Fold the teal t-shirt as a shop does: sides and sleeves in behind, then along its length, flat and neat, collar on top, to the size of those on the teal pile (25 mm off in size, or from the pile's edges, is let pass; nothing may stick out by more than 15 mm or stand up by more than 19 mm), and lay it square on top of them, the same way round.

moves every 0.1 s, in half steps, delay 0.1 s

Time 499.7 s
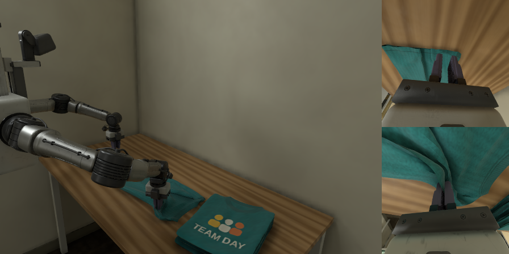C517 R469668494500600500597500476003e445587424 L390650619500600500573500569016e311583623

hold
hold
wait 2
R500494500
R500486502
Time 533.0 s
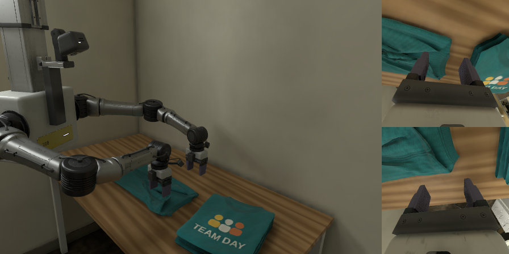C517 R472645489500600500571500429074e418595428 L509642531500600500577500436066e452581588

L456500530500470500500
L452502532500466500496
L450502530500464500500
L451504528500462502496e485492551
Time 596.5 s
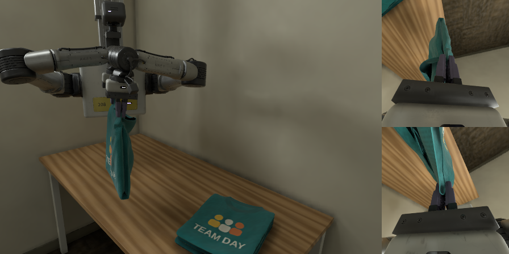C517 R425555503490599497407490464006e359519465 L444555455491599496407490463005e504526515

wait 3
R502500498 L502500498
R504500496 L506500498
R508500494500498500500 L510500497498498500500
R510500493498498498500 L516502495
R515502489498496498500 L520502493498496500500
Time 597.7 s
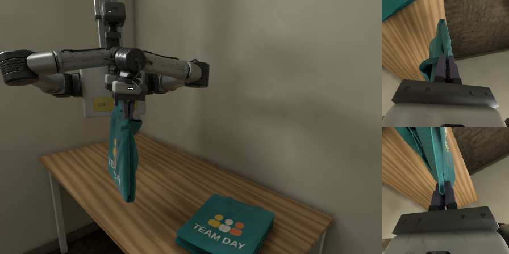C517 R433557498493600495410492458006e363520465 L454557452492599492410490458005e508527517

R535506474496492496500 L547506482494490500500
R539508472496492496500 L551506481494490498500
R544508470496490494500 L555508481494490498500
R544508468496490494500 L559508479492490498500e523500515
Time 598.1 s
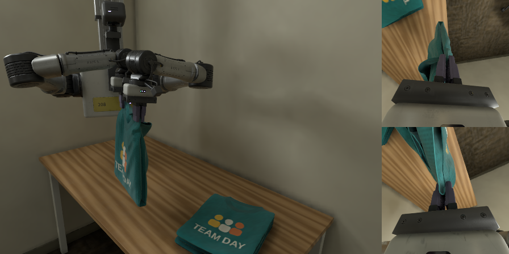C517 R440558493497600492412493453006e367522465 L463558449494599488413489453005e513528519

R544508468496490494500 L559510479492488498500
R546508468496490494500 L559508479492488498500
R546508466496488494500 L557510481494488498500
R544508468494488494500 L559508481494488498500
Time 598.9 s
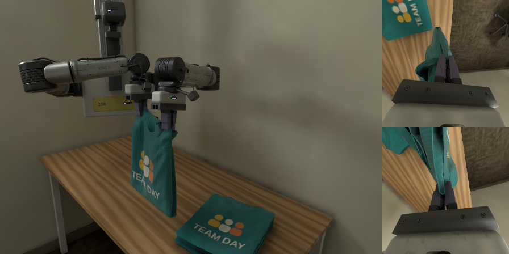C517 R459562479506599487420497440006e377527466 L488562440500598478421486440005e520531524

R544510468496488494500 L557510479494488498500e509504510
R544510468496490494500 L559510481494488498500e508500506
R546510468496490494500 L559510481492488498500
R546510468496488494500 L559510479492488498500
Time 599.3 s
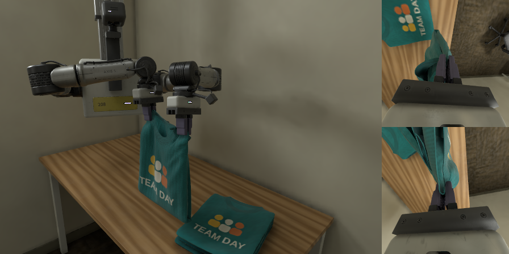C517 R469565472511598485425499433006e383529467 L502565435504596473427484433005e522532525

R546510470496488494500 L557512479494488498500
R544510468494488494500 L557510479494488498500
R544510468494490494500 L557510481492488498500
R546510468496490494500 L559510481492488498500
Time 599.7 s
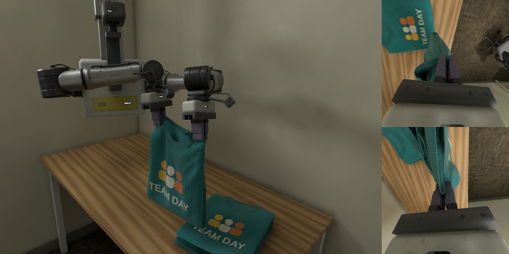C517 R477567466516597484430499428006e389532470 L512567431507595470432482429005e522534525

R546510468496488494500e531506514 L561512481492488498500
R546512468496488494500e533504516 L559512479492488498500
R544512468496490494500 L559510479494488496500
R544512470496490494500 L557512479494488498500
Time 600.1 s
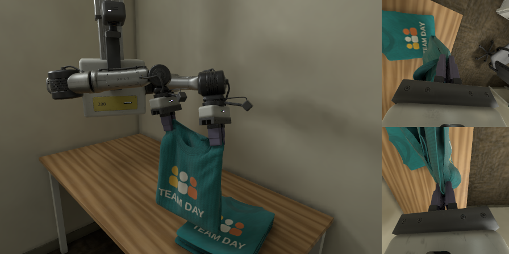C517 R488570458521596483437500423006e397534473 L527569427512593466438480424005e521536524

R544510470494488494500 L557510479492488498500
R541510472496488496500 L555512481492488498500
R539508474496490496500 L551510485494490498500
R535508478496492494500 L545508486494490498500
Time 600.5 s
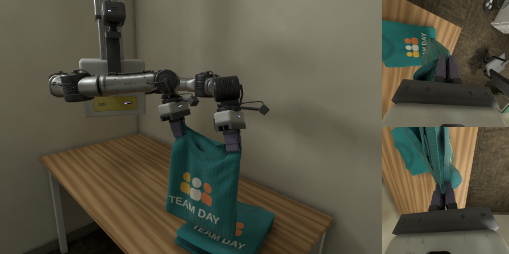C517 R496572453525595482442500418006e405536478 L537572423515592463444477421005e517538521

R529508479496492496500 L539506486494492498500
R525506483498494496500 L533506488496492498500
R523504485498494496500 L529506489496494498500
R517504489 L522506491
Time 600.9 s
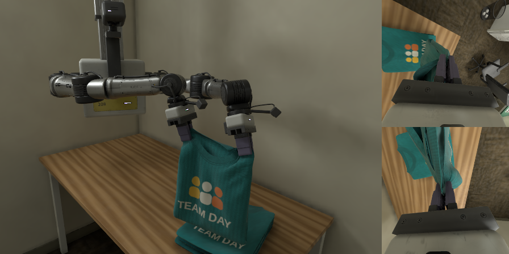C517 R502573449528594482446500416006e411538483 L544573421519590461447475419005e512539517

R512502491498496498500 L518504493498496500500
R508500492 L510502495498496500500
R506500496 L506500496498496498500e461496478
Le469498482
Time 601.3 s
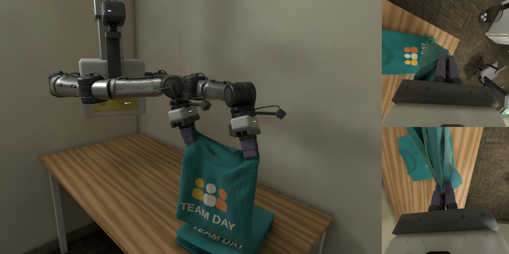C517 R503574448529594482447500415006e414539485 L546574420519590461449475418005e504539512

hold
hold
hold
hold
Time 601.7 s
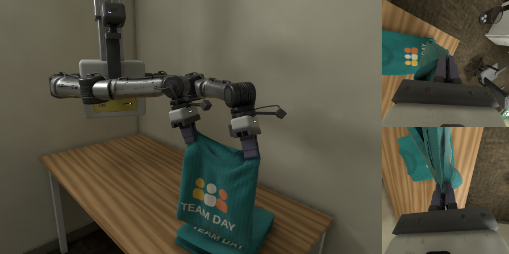C517 R504574448529594482447500415006e414539485 L547573420520590460449475418005e505538513

Le467508482
Le467508482
Le467508482
Le467508482
Le467508482
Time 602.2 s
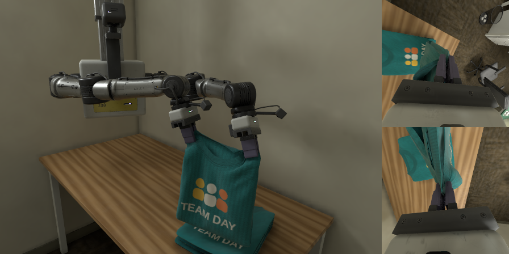C517 R504574448529594482447500415006e414539485 L547574420520590460449475418005e505538513

Le467508482
Le467508482
Le467508482
Le467508482
Le467508482
Le467508482
Le467508482
Le467508482
Le467508482
Le467508482
R500500498 Le471508484
L500502498498498502500e481504487
R498502496 L498504494496498504500e492504496
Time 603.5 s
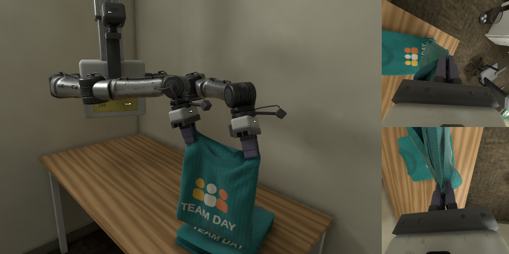C517 R504574448529594482447500415006e414539486 L547574420520590460450475417005e504539512

R494504492 L497504490492500504500e516502507
R495504486 L499508490490500503500
R495506484 L497510486488500505500
R493508484 L493512484486498507500
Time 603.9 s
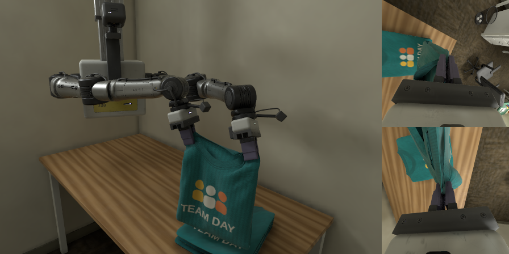C517 R503575445529594482447500415006e414540485 L546575418517587455450468419005e508539514

R491508482 L493514482486498507500
R493508482 L495512484486500505500
R495506486 L497510486488500505500
R497504490 L499506490492498504500
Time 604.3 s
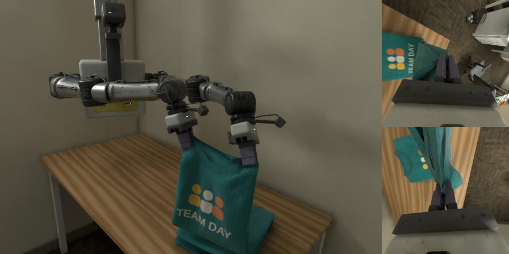C517 R501577442529594482447500415006e414541485 L544578414513583446452458423005e510541516

R498502494 L498504492494498502500
R498502496 L498502494496500502500
L500502498
hold
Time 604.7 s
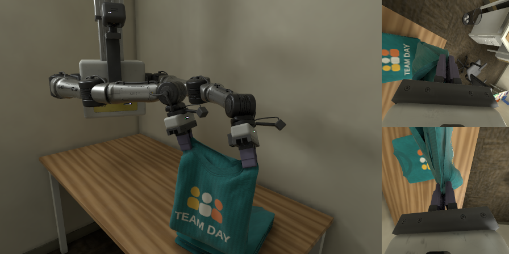C517 R501577441529594482447500415006e414541485 L544578413512582444453455424005e510542516

hold
hold
hold
hold
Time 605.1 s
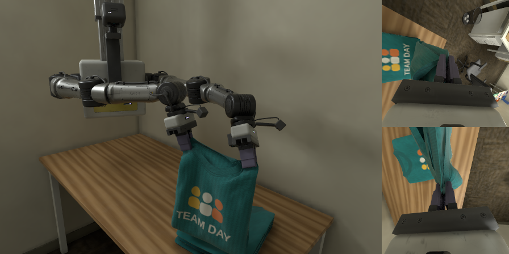C517 R501577441529594482447500415006e414541485 L544579413512582444453455424005e510542516

hold
hold
hold
hold
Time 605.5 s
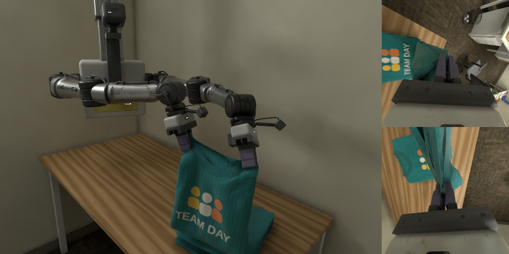C517 R501577441529594482447500415006e414541485 L544579413512582444453455424005e510542516

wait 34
R500502500 L502502500
R500506500 L502506500
R502512500 L502512500
R502516502 L502516500
R504524504 L504522502498498498500
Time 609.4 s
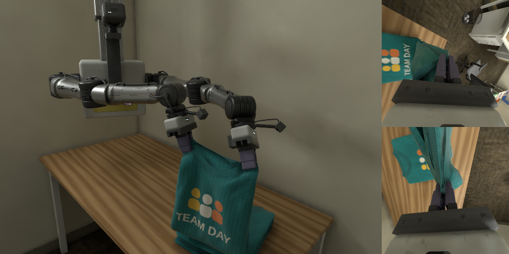C517 R501580441529594482447500415006e414542485 L544581414513582444453455424005e511543516

R506528506 L506524506
R509526512 L509524514
R513522521 L513522519
R517516527498498498500 L517518525
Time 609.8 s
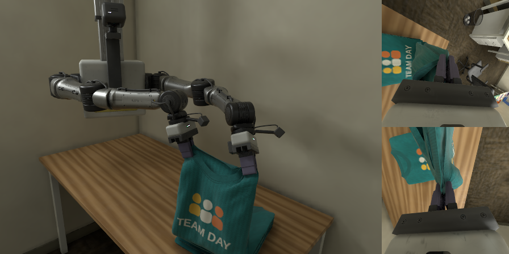C517 R503586444529594481447500415006e415546485 L546586417514582444453455424005e517544521

R518514531 L519516529
R518514531500500498500 L520514531
R520514531500500498500 L520514531
R518516531498500496500 L519516529
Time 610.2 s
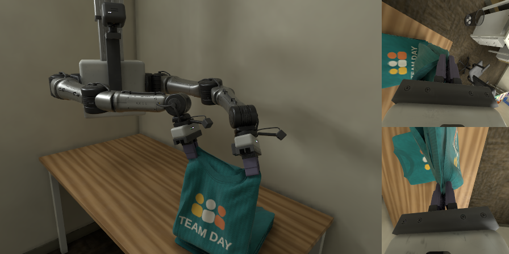C517 R507589451531593481447500415006e416548486 L550590423514582444453455424005e526544528

R519516529 L519518527500500500500
R517520527498498496500 L517522527500500498500
R519520529498498496500 L517522527
R517522529496500496500 L517522527500498498500
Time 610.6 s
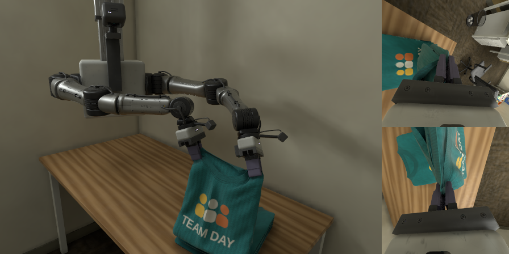C517 R510593456533592480448500415006e416550487 L554593428514582444453456424005e531545534

R517520529496500496500e502504502 L517522527
R517522527498500496500 L517524525502498498500
R517522525498498496500 L517526525e515504521
R515524525496498494500 L515526523500500498500e513502517
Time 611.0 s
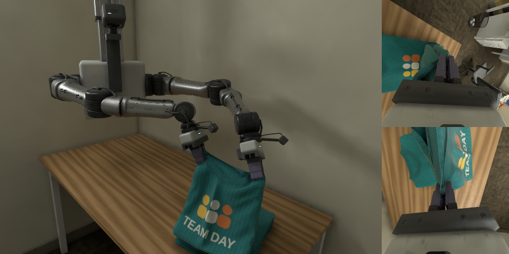C517 R514597462535591478447500415006e418552488 L557598434516582445453458423005e535547538

R515526525496500494500 L517528525
R513528525498500496500 L515528523500498498500
R513524523498498496500 L515524521500498498500
R511520517498498496500 L513518517
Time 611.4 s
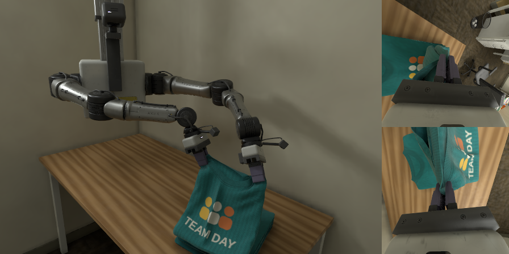C517 R517603467538589476447500415006e418555490 L560604439517582445453458422005e538548542

R509516514498500496500 L509516512500500498500
R505510510 L506512508
R504504506 L504508506
R502500502
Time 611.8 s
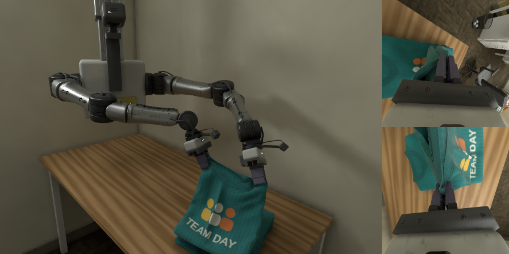C517 R518606469540588475447500415006e419557491 L561607441518582446452459422005e539549544

hold
hold
hold
R500500500
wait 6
R500498500
Re498504498 Le498502500
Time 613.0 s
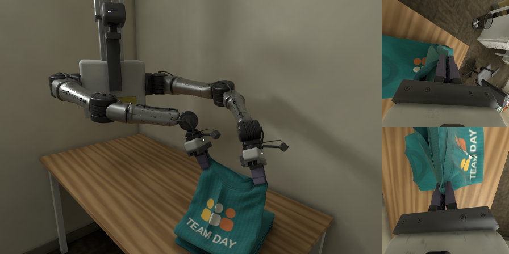C517 R518606469540588475447500415006e419557491 L561607441518582446452459422005e539549544

Re496506496 Le500504500
R500498500e494508494 L500498500e502508500
Re494510494 Le504512504
Re494512496 Le502516504
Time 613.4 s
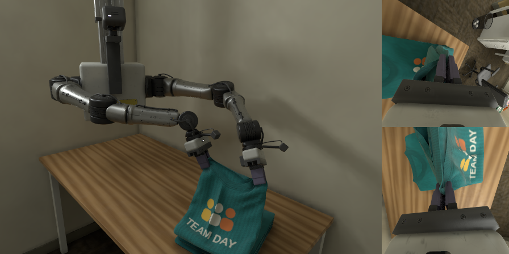C517 R518606469540588475447500415006e419559490 L561607441518582446452459422005e540551545

Re496516496 Le502518504
Re496518496 Le502522504
Le502524504
Re496518498 Le502524502
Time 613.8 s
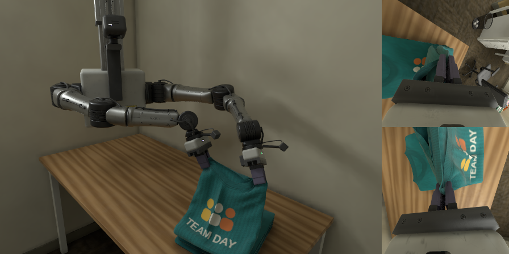C517 R518606469540588475447500415006e419562489 L561607441518582446452459422005e540555546

Re498520498 Le500524502
R500498500e498520498 Le500522500
Re498520498 Le500522502
Re498518498 L502500500e500522502
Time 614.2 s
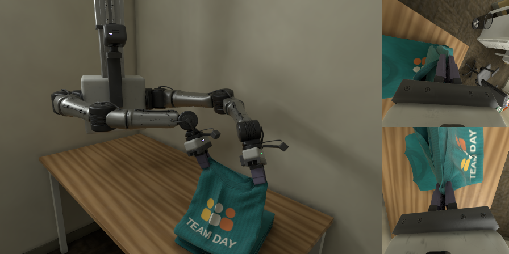C517 R518605469540588475447500415006e419567489 L561606441518582446452459422005e540560547

R500500500e498514500 Le500520500
Re500512500 Le498518500
L500502498
Re498508500 Le498510498
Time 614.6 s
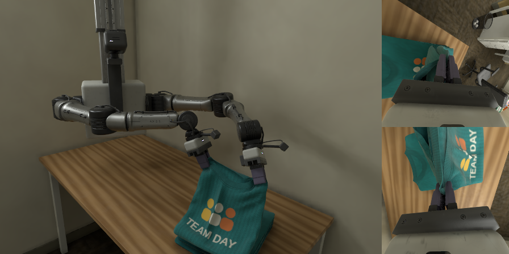C517 R518606469540588475447500415006e419569490 L561607441518582446452459422005e540563547

R500500500
hold
hold
hold
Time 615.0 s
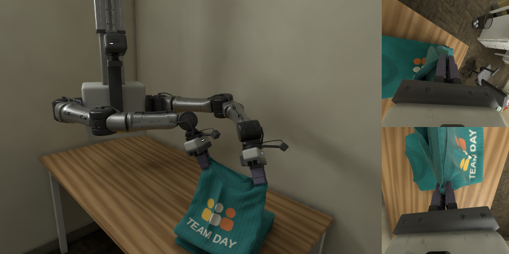C517 R518606469540588475447500415006e419570490 L561606441518582446452459422005e540564547

hold
hold
R498500500 L498500498
R496498498 L496500496 B499502500
R492498494 L494500494 B499504500
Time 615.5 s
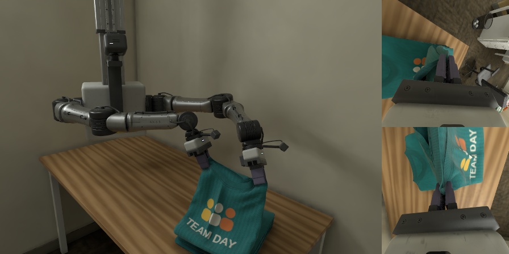C517 R518606469540588475447500415006e419570490 L561607441518582446452459422005e540564547

R490500491 L492500492 B498506500
R491500488 L491500488 B497508500
R487500487 L487502485 B496509500
R485500487 L485502485 B495510500
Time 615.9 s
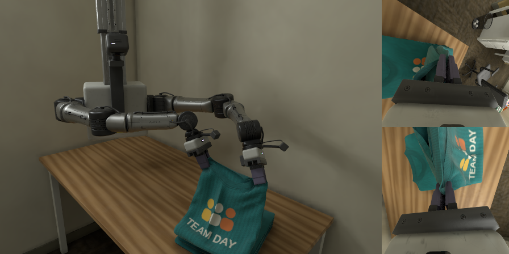C517 R518606468540588475447500415006e419570489 L561607441518582446452459422005e541564547

R483500485 L483500483 B495511500
R481498481 L481500481 B495512500
R481498479 L483498479 B495513500
R477498477 L481498479 B494514500
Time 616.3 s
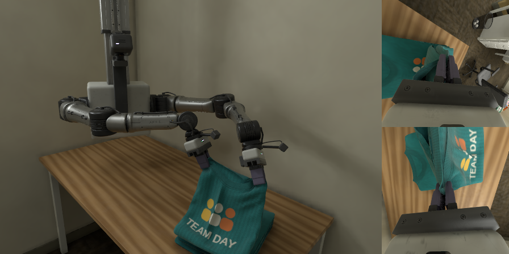C517 R518606468540588475447500415006e419570489 L561607441518582446452459422005e543564547

R477500479 L477500477 B493514500
R475500479 L475502479 B493515500
R475500479 L477502477 B494516500
R477498475 L477500475 B493516500
